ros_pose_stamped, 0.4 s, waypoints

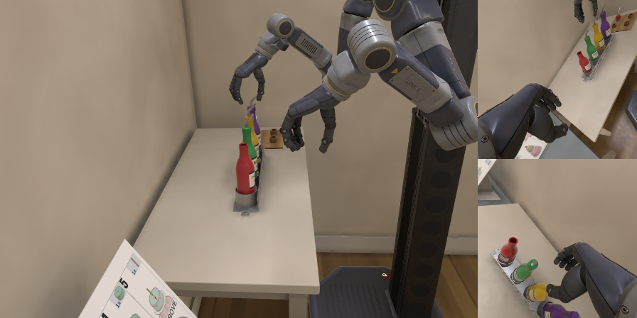R 448 -47 299, -1 0 -100, 95 32 -1, 44, tips 15 17 124, 21 77 126, 4 76 125, -13 77 121, -28 79 110. L 288 395 334, 0 0 -100, -87 49 0, 37, tips 15 -20 124, 21 -73 126, 4 -73 126, -12 -73 122, -27 -75 109. Base. Camera 348 1149 675, 11 -89 -44, -99 -9 -7
right_pose: {position: {x: 0.4479, y: -0.0474, z: 0.2988}, orientation: {x: -0.583, y: -0.812, z: 0.003, w: 0.002}}
right_gripper: {position: 0.0441}
right_thumb: {thumb_x: 0.0148, thumb_y: 0.0174, thumb_z: 0.1241}
right_index: {index_x: 0.0213, index_y: 0.0766, index_z: 0.1258}
right_middle: {middle_x: 0.0041, middle_y: 0.0763, middle_z: 0.1249}
right_ring: {ring_x: -0.0126, ring_y: 0.0768, ring_z: 0.1215}
right_little: {little_x: -0.0278, little_y: 0.0794, little_z: 0.1096}
left_pose: {position: {x: 0.2884, y: 0.3946, z: 0.3342}, orientation: {x: -0.503, y: 0.864, z: 0.002, w: 0.000}}
left_gripper: {position: 0.0373}
left_thumb: {thumb_x: 0.0152, thumb_y: -0.0205, thumb_z: 0.1242}
left_index: {index_x: 0.0211, index_y: -0.0726, index_z: 0.1255}
left_middle: {middle_x: 0.0041, middle_y: -0.0730, middle_z: 0.1255}
left_ring: {ring_x: -0.0124, ring_y: -0.0733, ring_z: 0.1217}
left_little: {little_x: -0.0274, little_y: -0.0749, little_z: 0.1092}
base: {forward: 0.0000, left: 0.0000, turn_left: 0.000}

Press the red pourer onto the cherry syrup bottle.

right_pose: {position: {x: 0.4483, y: -0.1473, z: 0.2976}, orientation: {x: -0.538, y: -0.843, z: 0.002, w: 0.002}}
right_gripper: {position: 0.0443}
right_thumb: {thumb_x: 0.0147, thumb_y: 0.0170, thumb_z: 0.1241}
right_index: {index_x: 0.0212, index_y: 0.0770, index_z: 0.1257}
right_middle: {middle_x: 0.0041, middle_y: 0.0764, middle_z: 0.1249}
right_ring: {ring_x: -0.0125, ring_y: 0.0761, ring_z: 0.1214}
right_little: {little_x: -0.0277, little_y: 0.0794, little_z: 0.1096}
left_pose: {position: {x: 0.2878, y: 0.3940, z: 0.3346}, orientation: {x: -0.503, y: 0.864, z: 0.002, w: 0.000}}
left_gripper: {position: 0.0374}
left_thumb: {thumb_x: 0.0153, thumb_y: -0.0202, thumb_z: 0.1242}
left_index: {index_x: 0.0211, index_y: -0.0732, index_z: 0.1255}
left_ring: {ring_x: -0.0124, ring_y: -0.0734, ring_z: 0.1216}
left_little: {little_x: -0.0273, little_y: -0.0751, little_z: 0.1092}
